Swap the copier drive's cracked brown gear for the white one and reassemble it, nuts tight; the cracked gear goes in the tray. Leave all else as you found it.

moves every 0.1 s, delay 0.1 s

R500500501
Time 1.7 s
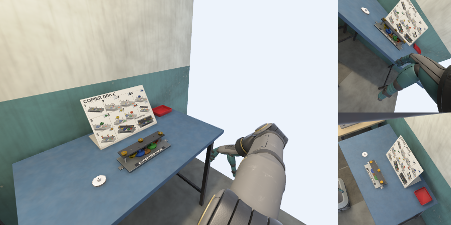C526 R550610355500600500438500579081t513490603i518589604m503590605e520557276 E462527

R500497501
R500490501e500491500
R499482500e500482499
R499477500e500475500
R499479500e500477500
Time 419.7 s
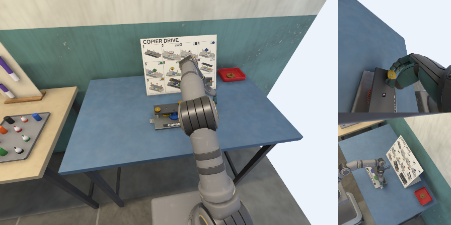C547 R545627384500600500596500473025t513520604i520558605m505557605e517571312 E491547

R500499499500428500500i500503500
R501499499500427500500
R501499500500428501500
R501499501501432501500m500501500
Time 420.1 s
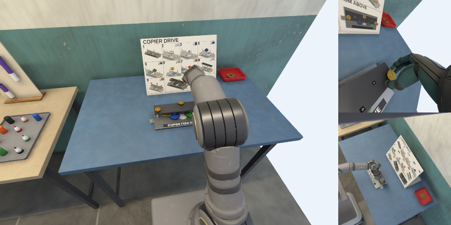C547 R545627384500600499586501551031t513517604i520561605m505561605e522557295 E491547

R501499502501438501500
R501498502501442500500e527494486
R502498503501446500500
R502498503501447500500e529501501
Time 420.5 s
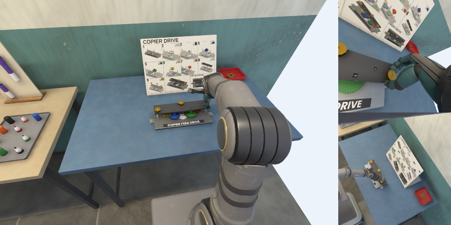C547 R545627384500600498531502595032t513517604i520561605m505561605e531552286 E491547

R501499502501444501500
R500500501500439502500
R500500500500433502500e539516525
R500500501501429503500
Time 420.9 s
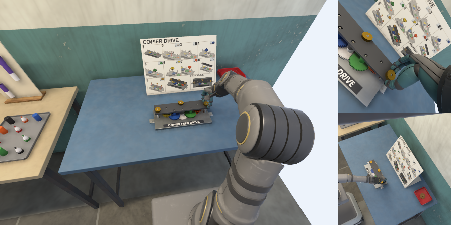C547 R545627384502600498468502595032t513517604i520561605m505561605e540553287 E491547

R501499501501427503500
R501500500500426503500
R501500500500426502500
R500501500499427501500
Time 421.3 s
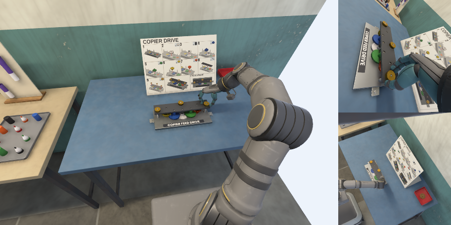C547 R545626384501600500408501540032t513517604i520561605m505561605e553561299 E491547

R500501500499440501500
R500502500499462501500
hold
R500500499
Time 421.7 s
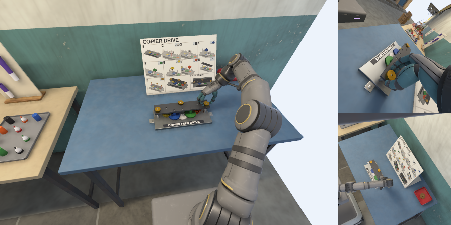C547 R545627384500600500402500478032t513517604i520561605m505561605e557578315 E491547

hold
hold
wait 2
R500500500500501499500t500505500i500495500m500495500
R500500500501502499500
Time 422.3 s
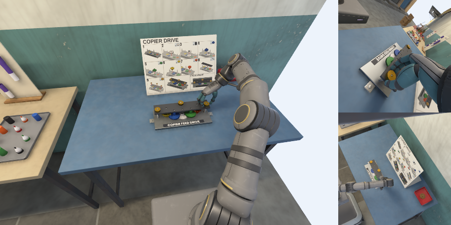C547 R545627384499600499403499476032t513517604i520561605m505561605e557579316 E491547

R500500500501506499500t500505500i500495500m500495500
R500500500500510500500t500499500i500495500m500495500
R500500500500517500500t500504499i500498499m500499499
R501500500500525500500t501510498i499497499m500498499
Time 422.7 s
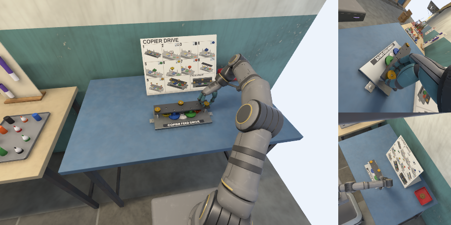C547 R545627384500600500401500483023t513520605i520555606m505556605e557577315 E491547

R501499500500542500500t502515496i499496498m500496498
R501499499500557500500
R500498499500568500500t503514496i499493498m500494498
R499498499501572500500t503514496i499492498
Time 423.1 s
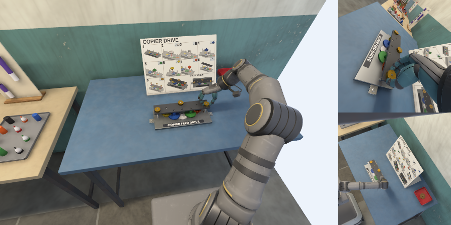C547 R545627384501600500405501531021t512523604i520556605m505556605e557568306 E491547

R498498500501573500500t503516496i499491498m500493498
R498498501501572500500t503518495i499490498m500492497
R499498502500567500500
R499498502500560500500
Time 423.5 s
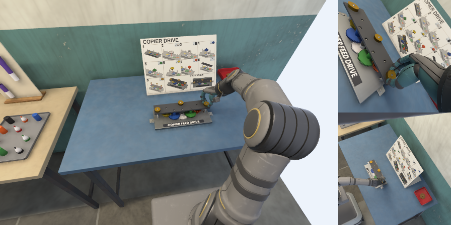C547 R545627384501600499458501591020t511523604i521555605m505555605e546555290 E491547

R499498502501555500500e469493489
R499498502501552500500
R499498501501552500500e471499501
R499499501501555499500t505518494i498491497
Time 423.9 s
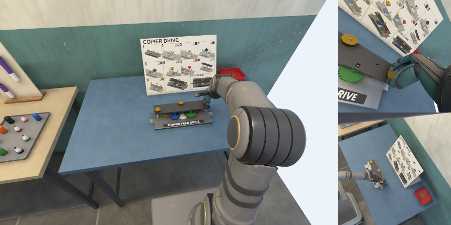C547 R545627384499600499520501598020t511523604i521555605m506555605e536552285 E491547

R499499501500562498500
R499499501500568498500
R499499501500572498500
R499499501500574498500
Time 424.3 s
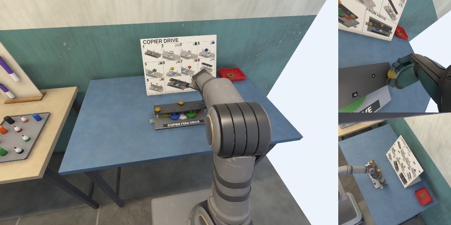C547 R545627384498600499578502562020t512523604i521555605m506555605e527554290 E491547

R499499501500574498500
R499499501499574498500
R500499501499573499500
R500500501499563499500
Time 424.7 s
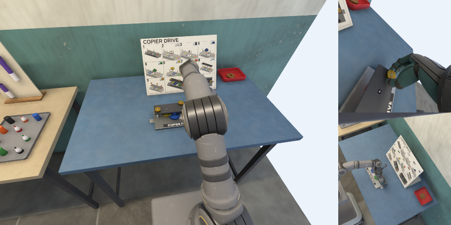C547 R545627384499600501599501483020t513523604i521555605m506555605e519564306 E491547

R500500500499541499500
hold
hold
hold
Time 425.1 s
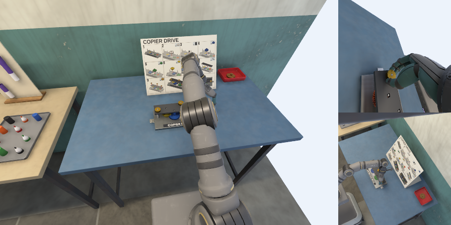C547 R545627384500600500581500441020t513523604i521555605m506555604e519577318 E491547

hold
R501499500500497500500t503510498i499495499m500496499
R501499500500493500500t500501500i500499500m500499500
R500499500500483500500t500499500i500501500m500501500
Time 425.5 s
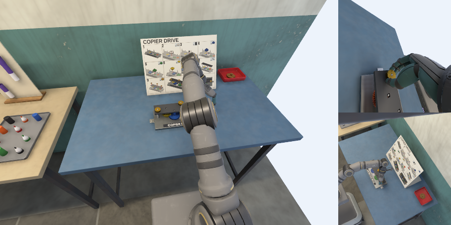C547 R545627384500600500581500442020t513522604i521555605m506555605e519577319 E491547

R500499501500472500500t500499500i500502500m500502500
R500499501500455500500t500499500i500502500m500503500
R500499500500441500500t500498500i500503500m500503500
R500499499500432500500t500496500i500504500m500504500
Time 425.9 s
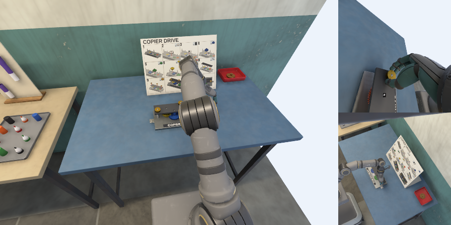C547 R545627384500600500596500473025t513520604i521558606m506558605e518571312 E491547

R500499498500428500500t500497500
R500499499500427500500i499502500
R501499500500427500500
R501499501500432500500
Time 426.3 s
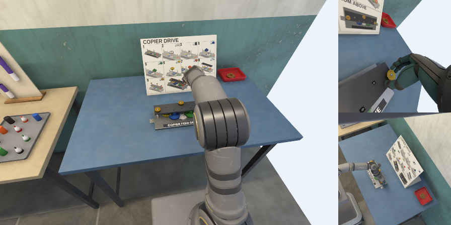C547 R545627384500600500586500551032t513517604i520561606m506561605e523557295 E491547

R501499502500437500500
R501499503500443500500e526495486
R502499503501446500500
R502498503501447501500e529501501
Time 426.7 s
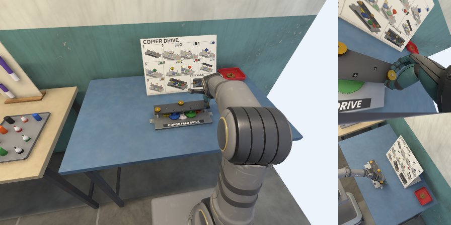C547 R545627384501600499531501595032t513517604i520561606m506561605e532552286 E491547

R501499502501444501500
R500499501500439501500e537509516
R500499501500433502500
R500499500500429502500
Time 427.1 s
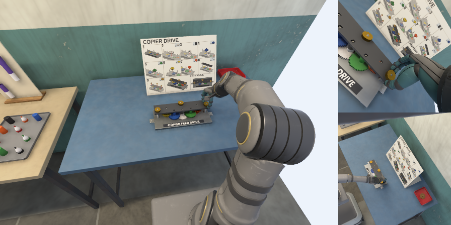C547 R545627384502600499467502595032t513517604i520561606m506561605e541553287 E491547

R501499500500427503500
R501500500500426502500
R501501500500426502500
R500502500500427501500
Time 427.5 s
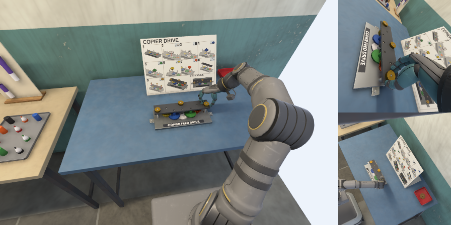C547 R545626384501600500408501540032t513517604i520561606m506561605e554561299 E491547

R500502500499440501500
R500501500499462500500
hold
hold
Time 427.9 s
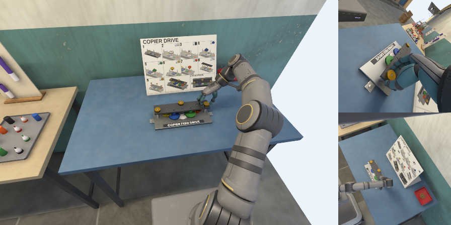C547 R545627384500600500402500478032t513517604i520561606m506561605e558577315 E491547

hold
hold
R500500500500501501500t500506500i500494500m500495500
R500500500500503501500
R500500500500506501500i500494500m500495500
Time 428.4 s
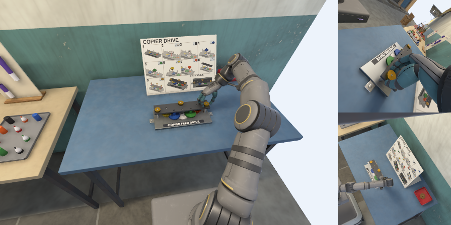C547 R545627384500600500403500477027t513520605i520559606m506559605e557579316 E491547

R500500500500510500500t500499500i500496500m500495500
R500500500500517500500t501506498i500496499m500498499
R500499500500526500500t501515496i499494498m500496498
R501499500500541500500t502521494i499492497m499494497
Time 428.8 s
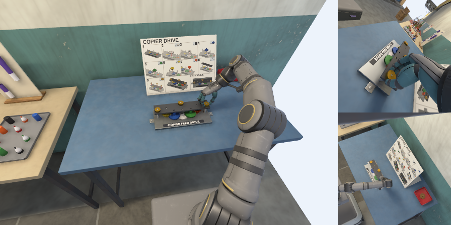C547 R545627384500600500401500489022t512521604i520555606m506556605e558576314 E491547

R500499499500556500500m499493497
R499498499500567500500t503519494i498490497m499492497
R498498499500572500500i498490497
R498498501500574500500t504519494m500493498
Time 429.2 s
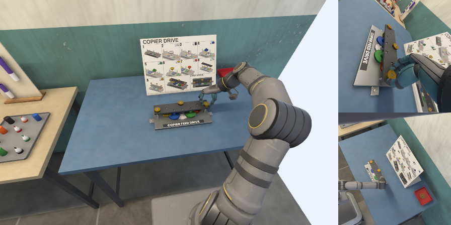C547 R545627384500600500413500549020t511523604i520555605m505555604e556564301 E491547

R498498502500573500500
R499498502500567500500
R499498502500560500500
R499498502501554500500e468494489
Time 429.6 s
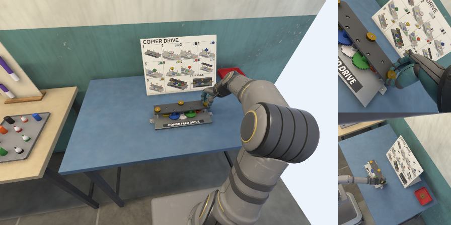C547 R545627384500600499467501594020t511523604i520555605m505555605e543554288 E491547

R499498502501552500500
R499498501501552499500e470500501
R499499501500556499500
R499499501500562498500
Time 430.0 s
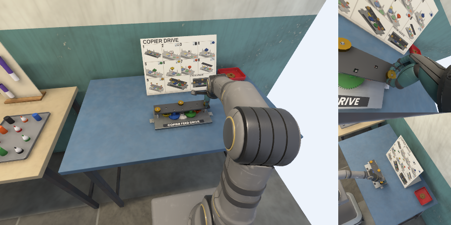C547 R545627384498600499534502594020t511523604i520555605m505555605e534552285 E491547

R499499501500568498500t505518494
R499499501500572498500
R499499501500574498500
R500499501499574498500
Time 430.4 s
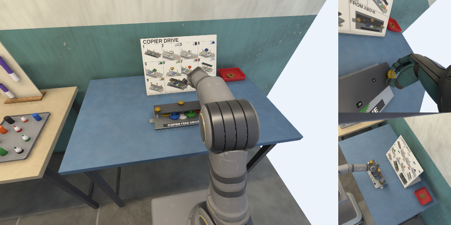C547 R545627384498600500590502544020t512523604i520555605m505555605e525555293 E491547

R500499501499574498500
R500499501499573499500
R500500500499563499500
R500500500499541499500
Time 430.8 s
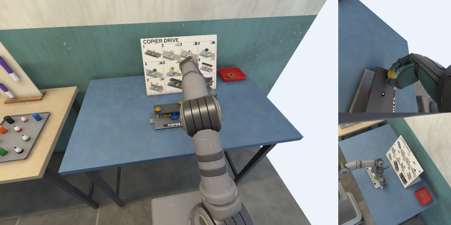C547 R545627384499600501593501463020t512523604i520555605m505555605e518568310 E491547

hold
hold
hold
hold
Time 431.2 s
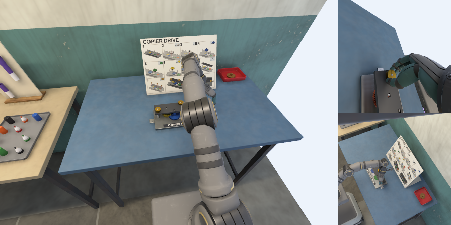C547 R545627384500600500580500441020t513523604i520555605m505555605e520577319 E491547

R500499500499497500500t502511498i499494499m500496499
R500499500499493500500t500501500i500499500m500499500
R500499500500483500500t500499500i500501500m500501500
R500499500500472500500t500499500i500501500m500502500
